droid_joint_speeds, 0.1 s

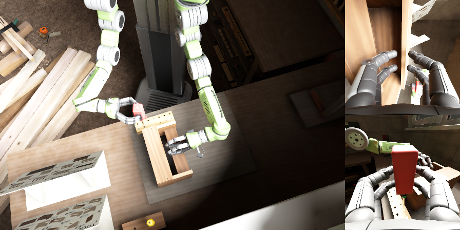R joints 1 -9 44 70 127 -124 57, 458 41 1067, -11 98 -16, 99 12 1, 35, tips 19 -22 145, 18 28 147, -18 28 147, -18 -22 144. L joints 33 -10 69 22 111 -108 115, 570 220 974, 51 -83 -24, 12 -21 97, 23, tips 19 19 147, 18 -20 146, -18 -19 146, -18 19 147. Torso joints 756. Base. Camera 888 334 2208, -37 -11 -92, -24 97 -2

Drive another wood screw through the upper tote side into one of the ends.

[0.00, 0.00, 0.00, 0.00, 0.00, 0.00, 0.00, 0.84, 0.000, 0.000, 0.000, 0.000, 0.000, 0.000, 0.000, 0.000, 0.000, 0.000, 0.000, 0.000, 0.00, 0.00, 0.00, 0.00, 0.00, 0.00, 0.00, 0.82, 0.000, 0.000, 0.000, 0.000, 0.000, 0.000, 0.000, 0.000, 0.000, 0.000, 0.000, 0.000, 0.000, 0.000, 0.000, 0.00]
